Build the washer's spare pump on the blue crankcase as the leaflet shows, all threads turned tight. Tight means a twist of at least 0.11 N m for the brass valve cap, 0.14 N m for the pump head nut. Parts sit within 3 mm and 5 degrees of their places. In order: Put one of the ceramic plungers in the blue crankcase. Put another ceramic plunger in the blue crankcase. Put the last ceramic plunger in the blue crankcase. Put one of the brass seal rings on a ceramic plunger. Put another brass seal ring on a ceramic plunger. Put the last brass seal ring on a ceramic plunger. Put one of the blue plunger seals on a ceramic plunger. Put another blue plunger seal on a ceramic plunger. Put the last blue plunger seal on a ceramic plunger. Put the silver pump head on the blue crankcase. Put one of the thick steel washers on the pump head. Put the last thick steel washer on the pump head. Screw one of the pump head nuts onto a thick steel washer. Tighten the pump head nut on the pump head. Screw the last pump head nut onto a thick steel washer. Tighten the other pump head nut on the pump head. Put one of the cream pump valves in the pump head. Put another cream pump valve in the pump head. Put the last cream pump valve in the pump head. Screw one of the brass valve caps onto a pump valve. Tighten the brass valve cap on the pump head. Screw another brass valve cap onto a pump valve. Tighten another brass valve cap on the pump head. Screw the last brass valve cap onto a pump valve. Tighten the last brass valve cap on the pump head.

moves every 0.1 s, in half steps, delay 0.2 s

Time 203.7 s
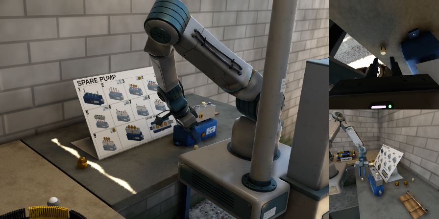C519 R532630548547586518466500594029e498516477

hold
R502516500
R506530500
R506538500500502500500
R502532500
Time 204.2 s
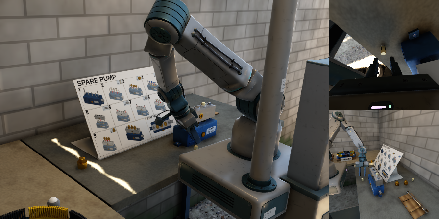C519 R532631548547587518465500594029e497516478

R500520500
R500508500
R500502500
hold
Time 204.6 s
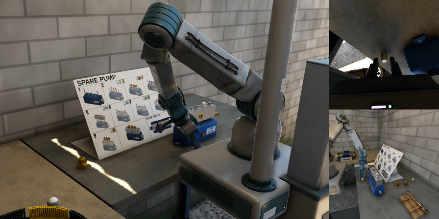C519 R533637548547586517466500594029e494520482

hold
R500500500498500500477
hold
R500500500500500500500
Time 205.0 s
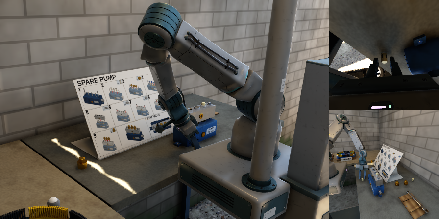C519 R533638548547586517466500594027e493520482

hold
hold
hold
R500482502
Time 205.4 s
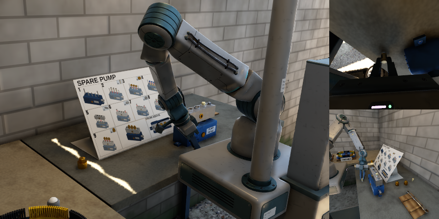C519 R532638547547587517466500594015e493520482

R500460502
R500430504500496500500
R503406512500492500500
R501388530500484500500
R504382552500474498500
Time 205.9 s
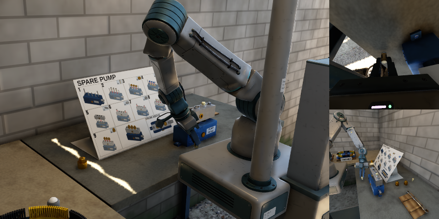C519 R532630548547587517465500594015e498515478

R504390576502464498500
R504404594502458498500
R505422604502460498500
R505436606502468498500
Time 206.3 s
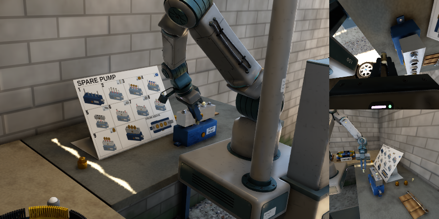C519 R533609557543587524451500587015e512503474

R506456592500480498500
R505474572500488498500
R502496546
R501510524
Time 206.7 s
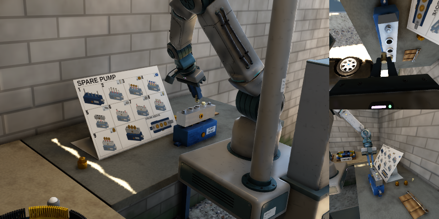C519 R533596577537587533433500574015e518495485

R500512508
hold
hold
hold
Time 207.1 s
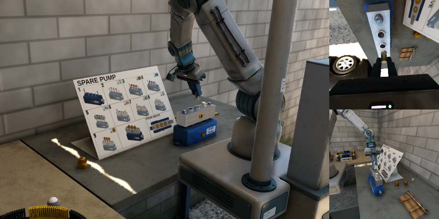C519 R533596583536587534431500572015e516496490

hold
R502518498
R504534498
R502542498
R500538500
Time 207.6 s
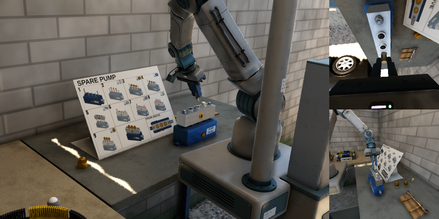C519 R534598583536587534431500572015e515496491

R500536500
R500536500
R498536498
R500536498
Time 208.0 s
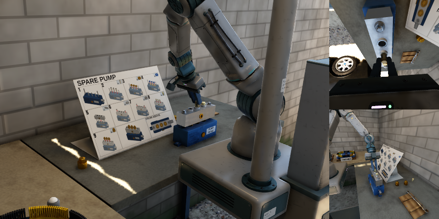C519 R534605583537586535431500572015e511499494

R500526500
R500500502500500500500
hold
hold
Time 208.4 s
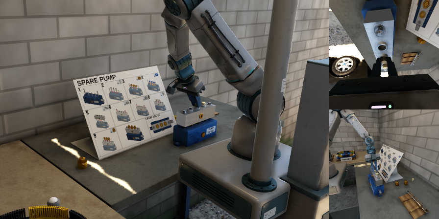C519 R534608583537586535431500572015e509501495

hold
hold
R500500502500500500510
hold
R500500500
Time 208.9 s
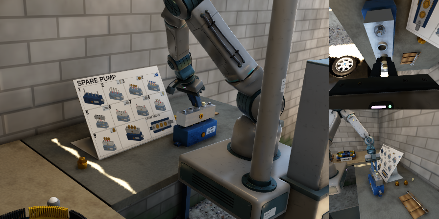C519 R534608583537586535431500572015e509501495

hold
hold
hold
R500500500490500510500
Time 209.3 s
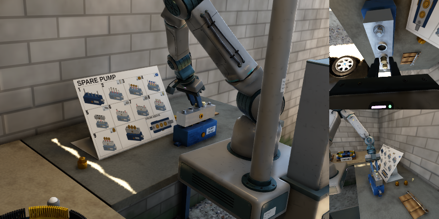C519 R534608583537586535431500572025e509501495

R502496500479500523500
R504494502470500533500
R506492500466500538500
R502492498466500538500
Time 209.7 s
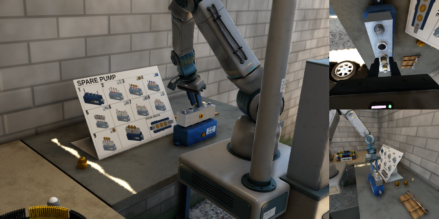C519 R534607583529592527431500572025e515496500

R500490500468500534500
R500494500475500525500
R498496500485500517500
R500498498492500508500
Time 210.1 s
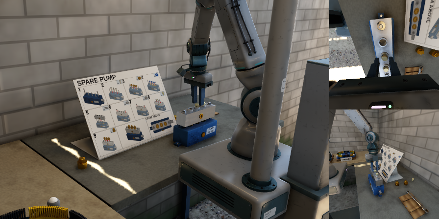C519 R534605583505600505431500572025e535487515

R500498500496500504482
hold
R500502500500500500500
hold
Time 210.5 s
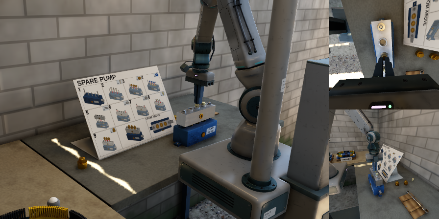C519 R534605583499600500431500572004e538486519

hold
R500504500
R500508500
R500512500
R500516500
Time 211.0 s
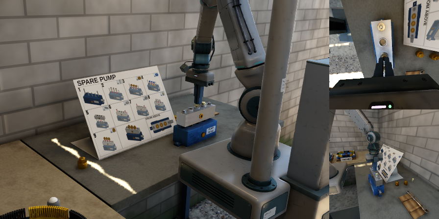C519 R534605583500600500431500572004e538486519

R498520498
R498522498
R498526498
R498530498
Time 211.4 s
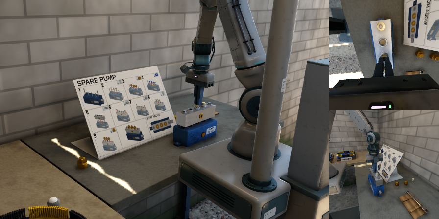C519 R534606583499600500431499572004e537487520

hold
hold
R498514498
R500498498
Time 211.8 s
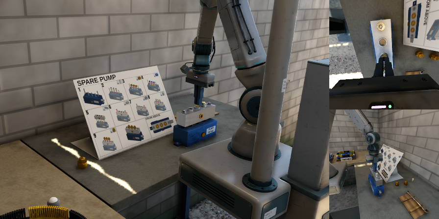C519 R534606583499600501431499572004e537487520

R500494498
R500496498500500498526
hold
R500500500500500500500
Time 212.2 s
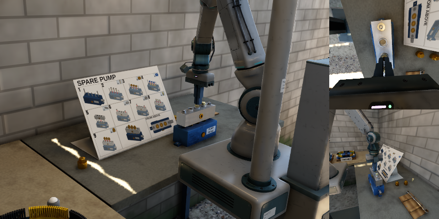C519 R534605583500600500431500572004e538487519

hold
hold
hold
hold
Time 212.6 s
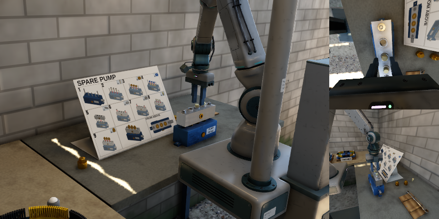C519 R534605583500600500431500572030e538486519

R498488506
R497478514500496500500
R494486542500482500500
R491502568500462500500
R486518583500436498500
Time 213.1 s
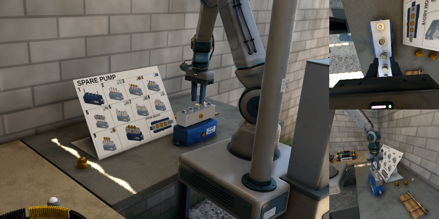C519 R533603584500600500430500572030e538486519

R484522579500414500500
R485522567500402500500e489530565
R485520559500400500500
R480520551500400500500
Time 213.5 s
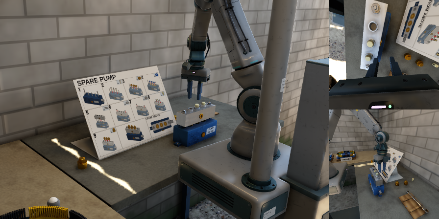C519 R531605598500600500408500539030e534491530

R478518547500400500500
R480518545500400500500
R478518543500400500500
R476518539500400500500
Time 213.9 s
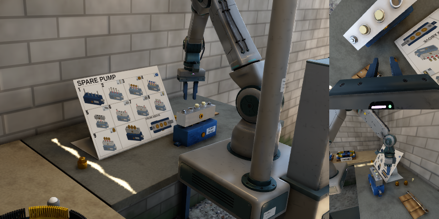C519 R527609609500600500404500472030e534496541

R476516539500400500500
R476518539500400500500
R474518541500400500500e506526540
R472518541500400500500
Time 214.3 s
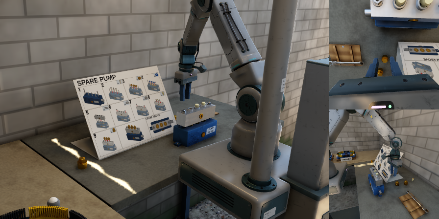C519 R522612617500600500444500417030e537500549

R468518542500400500500
R466522544500400500500
R462524548500400500500
R449530558502404500500
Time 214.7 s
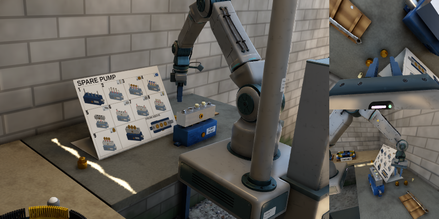C519 R516616625500600500510500400030e538506558

R437536569500412500500
R422544582500442500500
R414546586500474500500
R416544578502494500500
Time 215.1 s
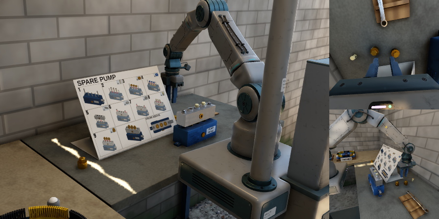C519 R506621637500600500569500427030e538518569

R427536565
R448526548
R465516532
R483508517
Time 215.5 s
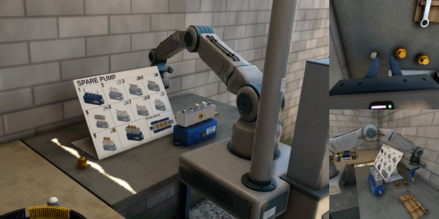C519 R491630652500600500577500436030e530543579

hold
hold
hold
hold
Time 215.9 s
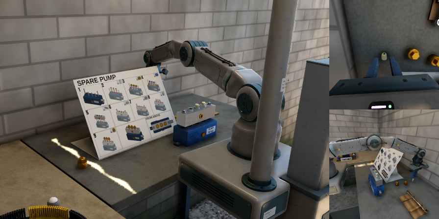C519 R486632657500600500577500436030e527554581

R500510500
R500522498
R500528498
R500524498
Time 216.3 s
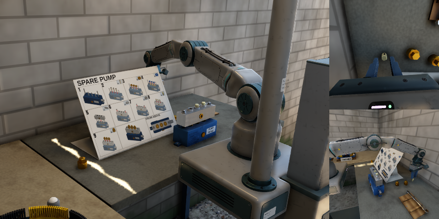C519 R486633657500600500577500436030e527554581

R500514500
R500508500
hold
hold
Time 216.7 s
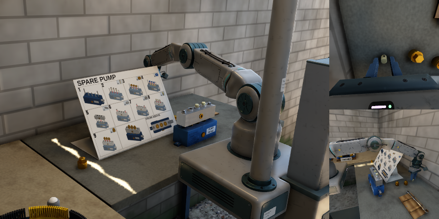C519 R486637656500600500577500436030e527556582

R500498500500500500477
hold
hold
hold
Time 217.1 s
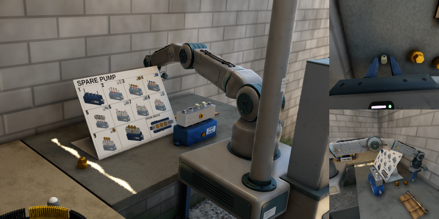C519 R486637656500600500577500436017e527556582

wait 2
R510486500
R526470497
R564456491
R597456483e547394486
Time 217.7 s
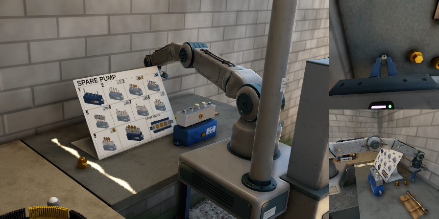C519 R487636656500600500577500436015e527555582

R621458472500502500500
R624460460498504500500
R611456435498506500500
R590452410
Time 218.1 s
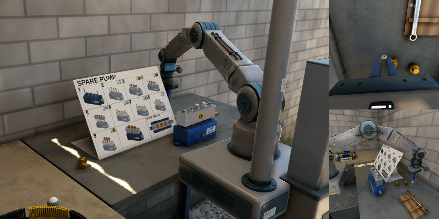C519 R506628653500600501576501435015e536536579

R563450387500504500500
R540448374498506500500
R524450369498506498500
R512450365498506498500
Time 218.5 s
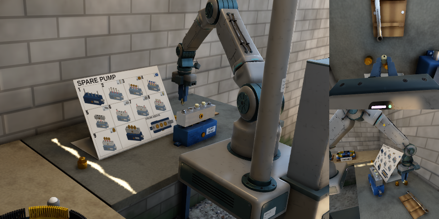C519 R523618634499600501574501433015e547513568

R504452364498506500500
R500452364
R498452366498504500500
R496454370
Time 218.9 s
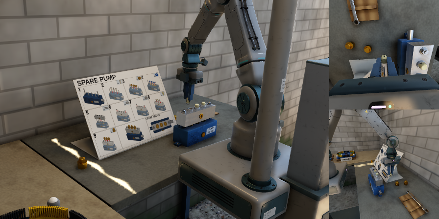C519 R526608608499600501571501430015e551495549

R497458384
R498466404498502500500
R497476430
R498484454
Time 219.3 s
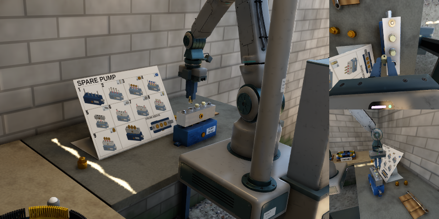C519 R526600583500600501570501429015e557484527

R499492478
hold
hold
hold
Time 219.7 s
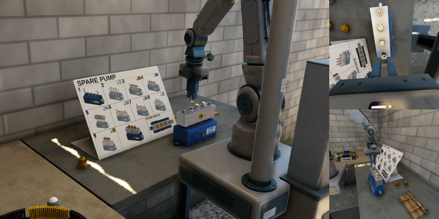C519 R526597575500600500570501428015e560481518

hold
R496514500
R492530498
R494540498
R498538500
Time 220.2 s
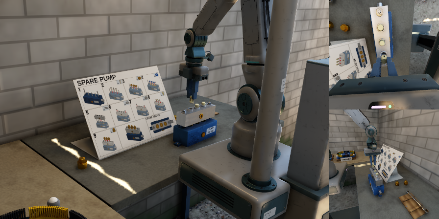C519 R526598575499600500569501428015e560481519

R500534500
R500534500
R500538500
R500540500
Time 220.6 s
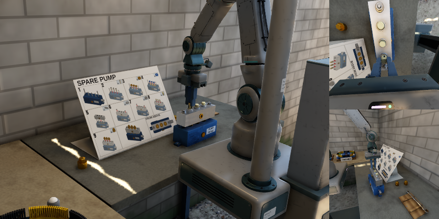C519 R525604575500600500570501428015e557483523

R500532500
R500524500
hold
hold
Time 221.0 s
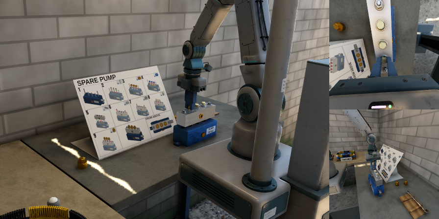C519 R525608575499600501570501428015e556483526

R500510500498500498511
R500502500
R502500498
R502498498
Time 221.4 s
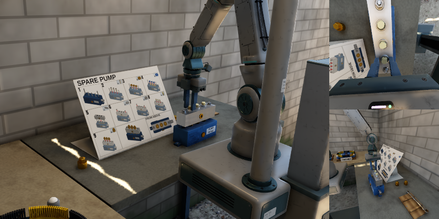C519 R525608575500600500570500428026e556484526

hold
hold
hold
hold
hold
